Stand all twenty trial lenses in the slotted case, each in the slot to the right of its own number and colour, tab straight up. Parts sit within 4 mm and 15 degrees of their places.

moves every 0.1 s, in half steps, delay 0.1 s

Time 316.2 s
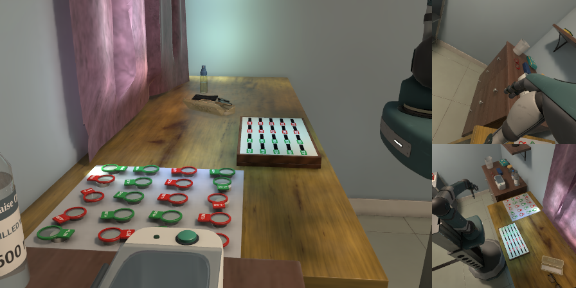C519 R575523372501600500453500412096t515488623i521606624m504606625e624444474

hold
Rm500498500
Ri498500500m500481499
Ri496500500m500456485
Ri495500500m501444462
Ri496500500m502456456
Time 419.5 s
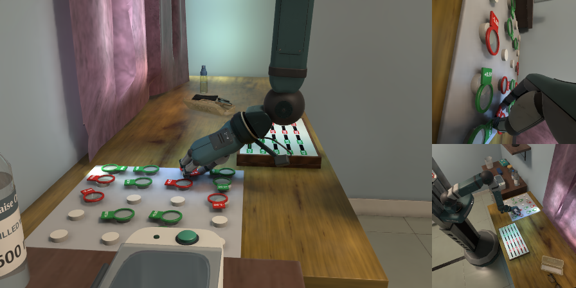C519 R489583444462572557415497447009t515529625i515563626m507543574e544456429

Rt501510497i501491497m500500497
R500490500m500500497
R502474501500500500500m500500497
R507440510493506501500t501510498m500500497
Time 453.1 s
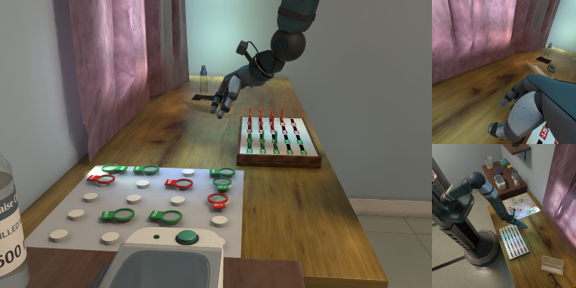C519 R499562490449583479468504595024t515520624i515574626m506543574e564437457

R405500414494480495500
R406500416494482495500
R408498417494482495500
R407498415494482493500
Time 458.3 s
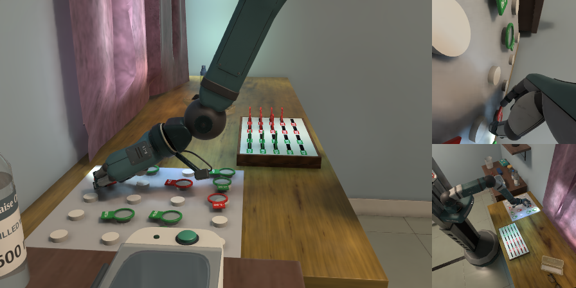C519 R448583432446562557426498432021t515522625i515572626m506544574e540472420

Rt500505500i500493499
Rt500505500i500493500
R500498500500500500500t500504500i500494500
Rt500504500i500497500
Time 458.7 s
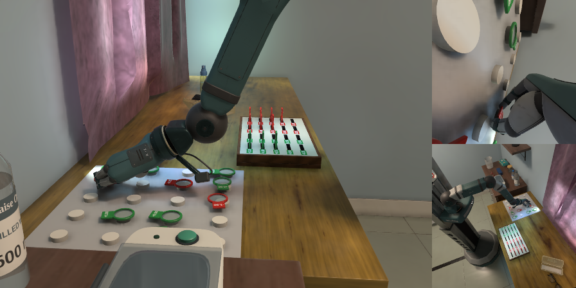C519 R448584432445560558427498432011t515528624i515564625m506544574e540473420

R500500500t501503499i501496498
Rt501507498i501493497m500500498
Rt501510496i502489496m500500497
Ri502491497
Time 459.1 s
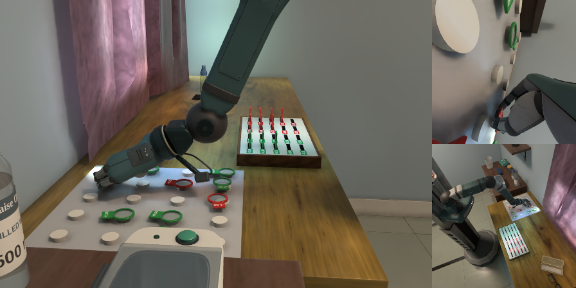C519 R448584432445560558427498432009t515529625i515562625m506544574e540473420

R500494500t501511497i502490497m500500497
R500484500m500500497
R501456503497502501500m500500497
R508416508496504500500
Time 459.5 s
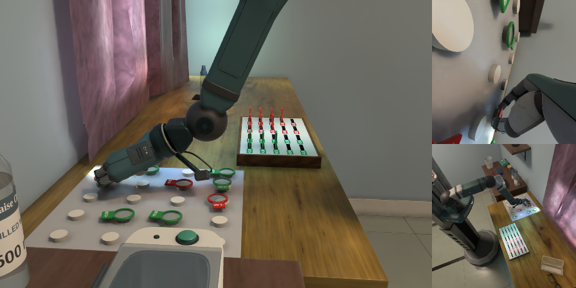C519 R448582432445560558427498432008t515530624i516562625m506544570e540471420

R523396521487510499500m500500497
R551410547472524499500
R574434570460536497500
R584454581452544499500m500500497
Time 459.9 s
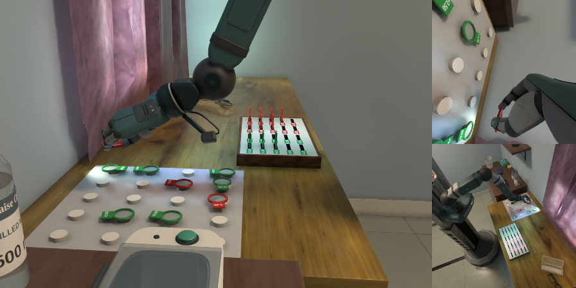C519 R454563436450567556420490440008t515530624i516562625m506544567e545451423

R590470588452548500500
R593482592451550502500
R594492593452552505500m500501498
R594496593453554507500
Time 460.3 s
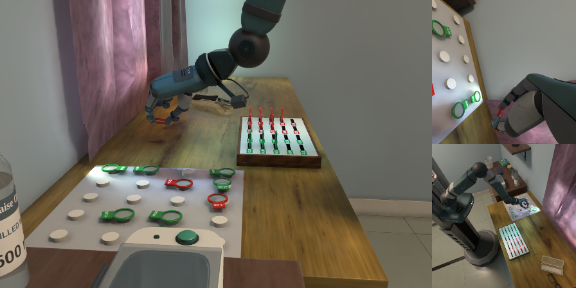C519 R474556453467584542406474478008t515530624i516562625m507544564e553437433

R595498591453556507500
R593500590454556510500
R593500590457558514500
R596502589457558514500
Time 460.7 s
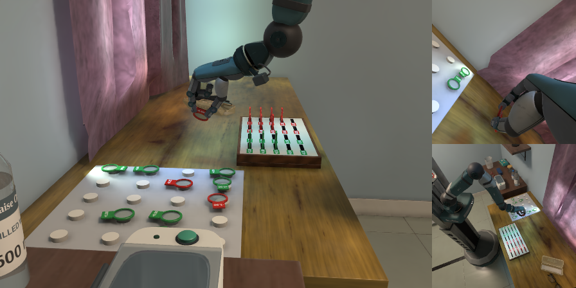C519 R494556471474594522409468527009t515530624i516562625m507545563e561431444

R597502587459558514500
R595502586461560518500
R593502585463560519500
R596502584465560519500
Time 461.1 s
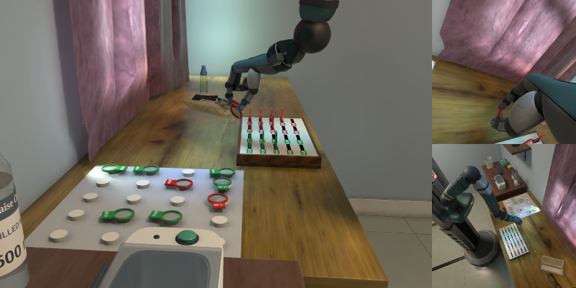C519 R514556488467594505435474571009t515530624i516562625m507545563e569428455

R595504582466560522500
R596508580467562525500
R596516580470562524500
R593528576472560525500
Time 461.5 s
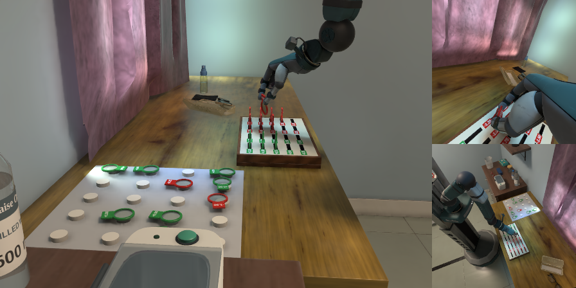C519 R533556504452588498478489597009t515530624i516562625m507545563e579428466

R576540560478548519500
R541548531491524509500
R515542511
R505522504
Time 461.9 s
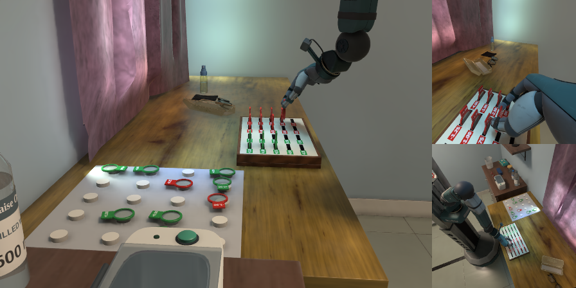C519 R547564515440580503510504599009t515530624i516562625m507545563e584435476

hold
hold
hold
R501506503496502498500
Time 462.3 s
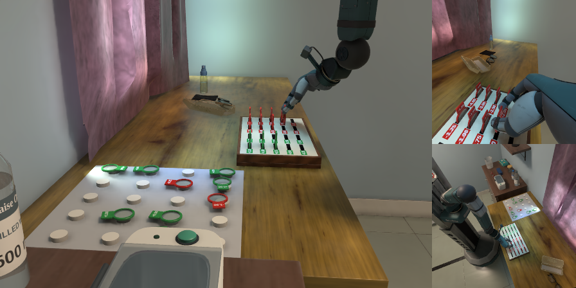C519 R548566516440580504511504599009t515530624i516562625m507545563e584438477

R501512503495502498500t502511497
R499520502
R500524500498500499500
R500520500
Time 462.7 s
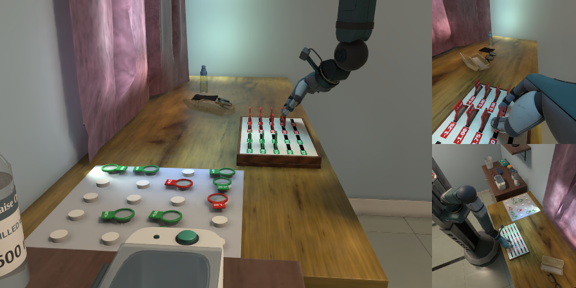C519 R548569516441581502511506599009t516530624i516562625m507545563e584439478

R502514501t501508498i500493498
R502508501t500503499i500498499
Rt500499500i500501500
Rt500497500i501503500
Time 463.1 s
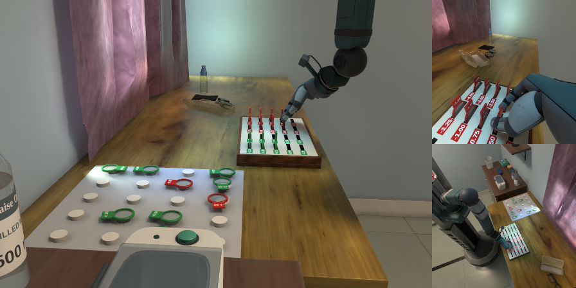C519 R548572516441581502512506599009t516530624i515562625m507545563e583442480

R500500500t500495500i501504500
Ri500503500
Rt500498500i500503500m500499503
Rt500499500i499502500m500499507
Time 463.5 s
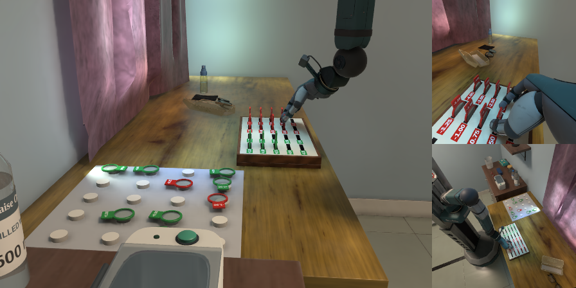C519 R548573516441581502512506599016t516525624i516566625m507545563e583443480

Ri499502500m500498507
Rm500499507
Rm500500505
hold
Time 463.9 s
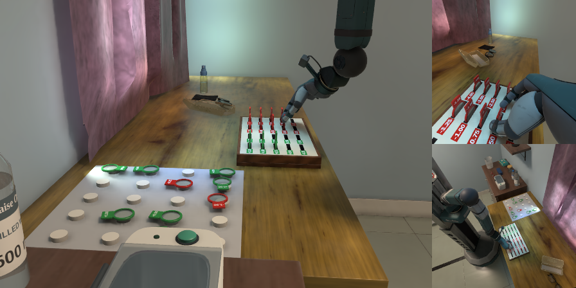C519 R548573516441581502512506599016t516525624i515569625m507543570e583443480

hold
R500498491m500500501
R499494487500498500500
R499488493
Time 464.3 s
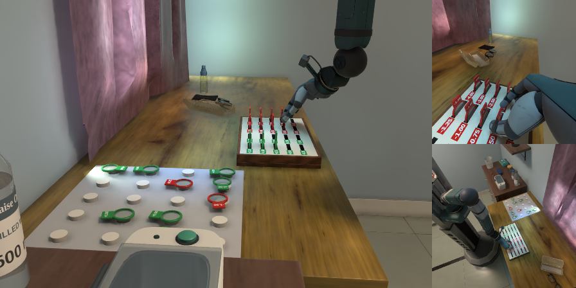C519 R548572516441581501511507599017t516524624i515569625m507543573e583442479

R499480502
R500470504
R499462497501498498500t500498500i500503500
R483464470504484491500
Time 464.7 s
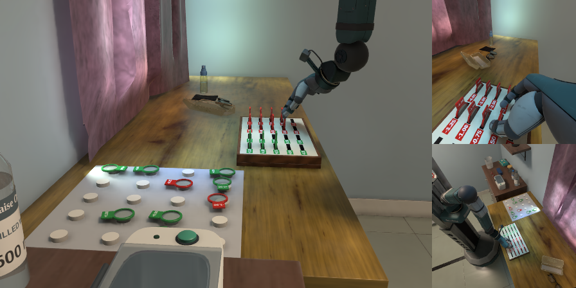C519 R548568515441581501511506599017t516524624i515569625m507543574e584438478

R465474441509468484500i500502500
R451486414512452477500
R443492398517442472500
R440496390519438473500
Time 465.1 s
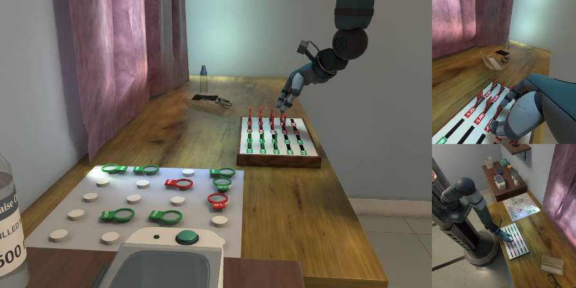C519 R542563504451587495489500599020t515523624i515571625m507543574e581431470

R438498389520436476500
R438500389521436477500
R440500390521436479500
R440498390522436479500
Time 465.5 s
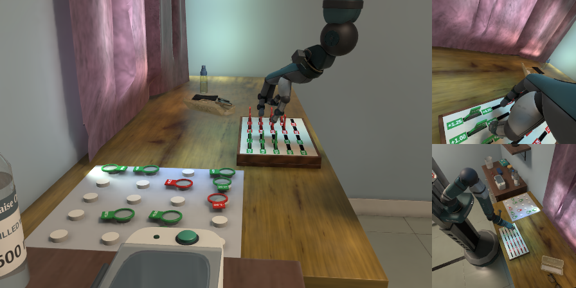C519 R530562480474596491444492582020t515523624i515571625m507543574e572427457

R439500387523434482500
R440500388524434485500
R443500387524434485500
R443500387524434486500
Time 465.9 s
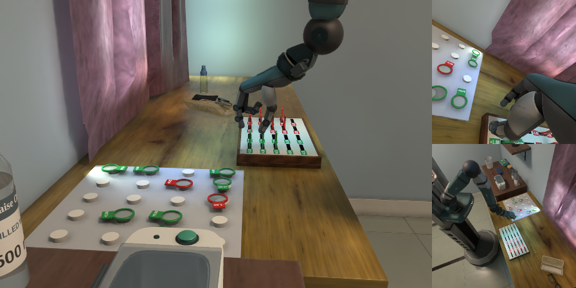C519 R518562458491600501411491544020t515523624i515571625m507543574e564426442

R443506387525436489500
R451528395524442491500
R458550411518452493500
R476556446511472496500
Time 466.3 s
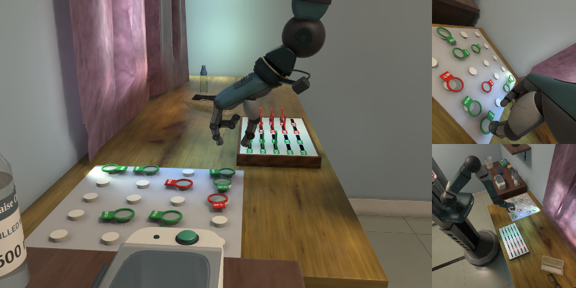C519 R507565436496598517400497497020t515523624i515571625m507543574e558428428

R493550477
R499530493
hold
hold
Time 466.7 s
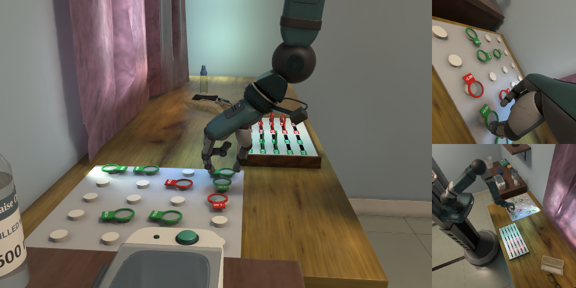C519 R504575430496598522401499485020t515523624i515571625m507543574e552437425

hold
R500518500
R500536500
R500538500
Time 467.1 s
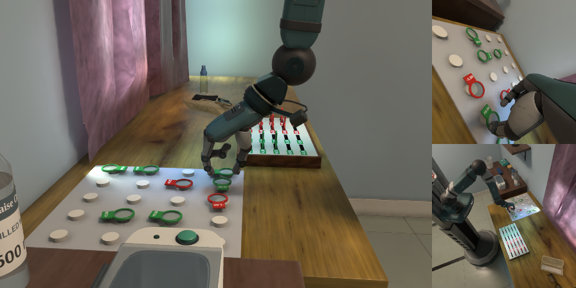C519 R504576430495598521401499485020t515523624i515571625m507543574e551438424

R502528501504496502500
R507514499520476504500
R512504497538454508500
R511502496549446518500
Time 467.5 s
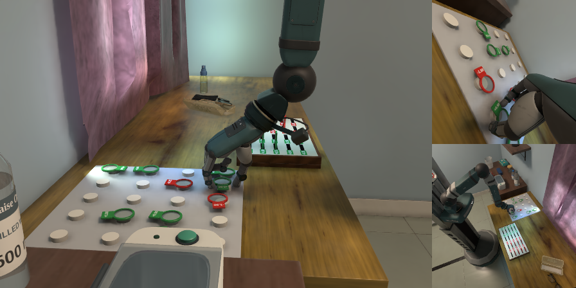C519 R505583430492596527403499477020t515523624i515571625m507543574e548444424

R508506497552448525500
R504506495541462525500
R503504493527476519500
R503504493513488510500
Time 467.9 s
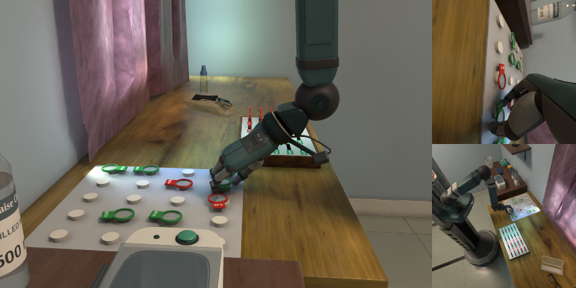C519 R505583430464578551417499444020t515523624i515571625m507543574e545451422

R505502494
R509500495498500499500
R512498497
R514500498
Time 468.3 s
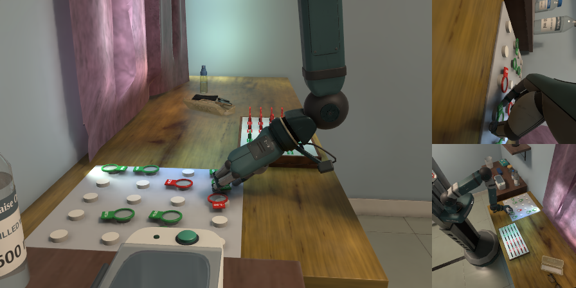C519 R506583428458574553421499439020t515523624i515571625m507543574e544453421

R513500501498502499500
R503500499
R495500496500500500500
hold
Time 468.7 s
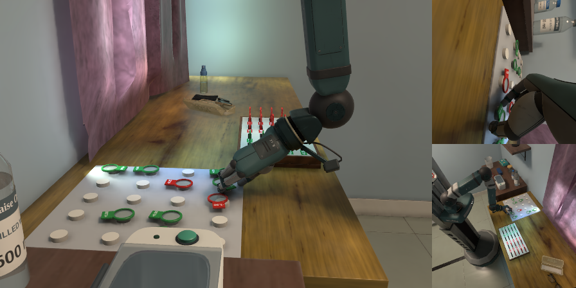C519 R508583428459575552420499440020t515523624i515571625m507543574e544453421

R498500499
R500500500500500500500
hold
hold
R499500497503498503500
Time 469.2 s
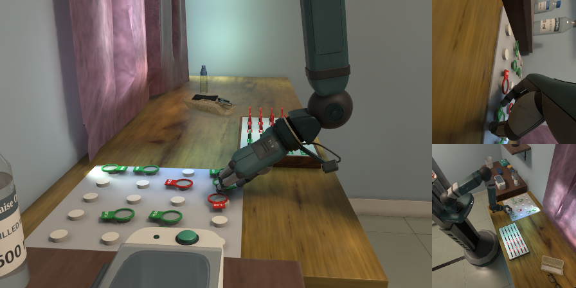C519 R508583428459575552421499439020t515523624i515571625m507543574e544453420

R500502496504496506500t500504500i500496500
R499502497502498505500
Rt500504500i500496500
Rt500504500i500496500
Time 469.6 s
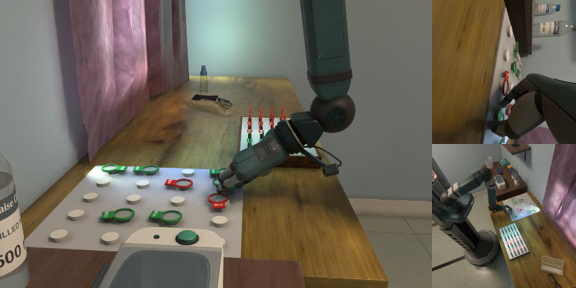C519 R507583427456572553422497438016t515525624i515568625m507543574e543455420

Ri500496500
Rt500503500i500496500
Rt500503500i500496500
Rt500504500i500496500
Rt500501500i500499500
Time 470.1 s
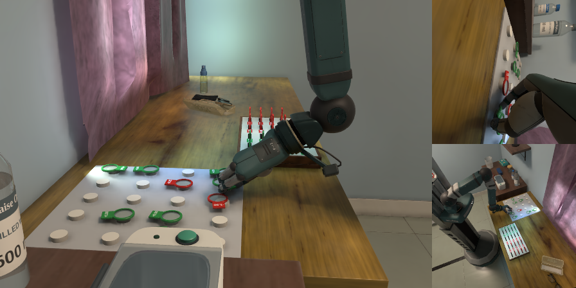C519 R507583427456572553422497438010t515529624i516564625m507543574e543455420

Rt500504499i500496499
Rt501508498i501492497m500500497
Rt501510497i501490497
R500498500m500500497
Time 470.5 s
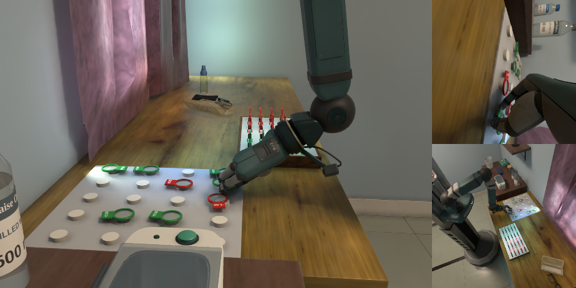C519 R507583427456573553422497438009t515530624i515563625m507543573e543455420

R500488500t501510497i502490497m500500497
R502470501t500508498i501492498m500500497
R505432509491508500500t500505499i501495499m500500497
R513402521480520500500t500504499i500496499m500500497
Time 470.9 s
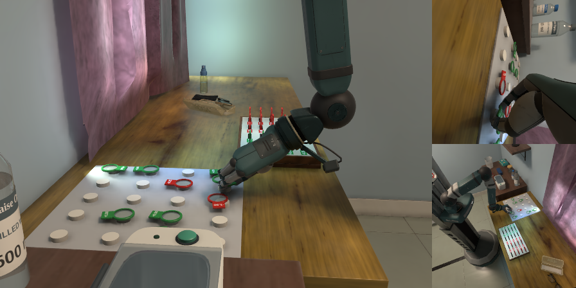C519 R507580427456573553422497438008t515530624i516562625m507543569e544452420

R522412538465536500500i501495499
R528444550453550501500t501506499i501494499m500501498
R530468555449554501500t501507498i501493498m500501498
R531480558450556504500t501506499i501494498
